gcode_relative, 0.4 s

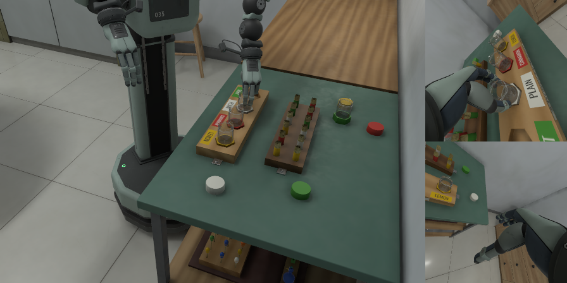R 492 -265 231, 0 0 -100, 100 0 0, 81, tips 13 -10 103, 18 89 104, 3 90 105, -11 90 102. L 501 83 70, -1 -1 -100, -91 41 1, 42, tips 13 -12 104, 20 -66 105, 5 -65 105, -9 -36 47. Base. Camera 1320 -500 667, -69 39 -61, 48 88 3

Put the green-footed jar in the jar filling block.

T2 G91 G1 X5.3 Y9.6 Z37.5 A0.0 B0.0 C0.5 S61.6
T2 M100 (thumb) 0.0 7.6 0.0
T2 M100 (index) 0.0 -8.7 0.0
T2 M100 (middle) 0.1 -8.9 0.0
T2 M100 (ring) 0.0 1.1 5.5
